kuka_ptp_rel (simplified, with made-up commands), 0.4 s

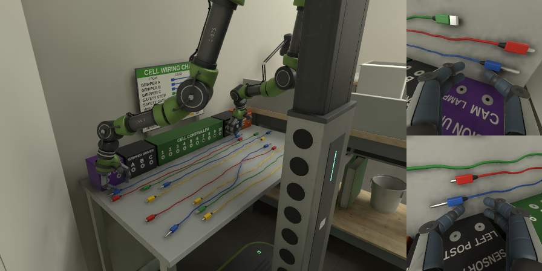R joints 10 1 74 -20 -67 -91, 464 -273 835, 10 34 -93, -2 94 34, 34, tips 0 -26 146, 12 25 147, -12 25 147. L joints 34 11 60 -17 -58 -112, 456 447 830, 11 -34 -93, -2 94 -35, 34, tips 0 26 146, 12 -25 147, -12 -25 147. Torso joints 826. Base. Camera -429 838 1397, 66 -65 -38, -70 -71 -2

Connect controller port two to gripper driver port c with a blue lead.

R: PTP_REL {A1 -0.02, A2 -0.67, A3 2.48, A4 -0.89, A5 -6.51, A6 11.60}
R: GRIP(22.5)
R: SET_thumb({thumb_x 0.0, thumb_y 2.7, thumb_z 0.0})
R: SET_index({index_x 0.0, index_y -2.8, index_z 0.0})
R: SET_middle({middle_x 0.0, middle_y -2.8, middle_z 0.0})
L: PTP_REL {A1 0.03, A2 -2.02, A3 8.00, A4 -0.84, A5 -8.29, A6 5.26}
L: GRIP(14.6)
L: SET_thumb({thumb_x 0.0, thumb_y -11.1, thumb_z -3.0})
L: SET_index({index_x 0.0, index_y 7.8, index_z -2.0})
L: SET_middle({middle_x 0.0, middle_y 7.8, middle_z -2.0})
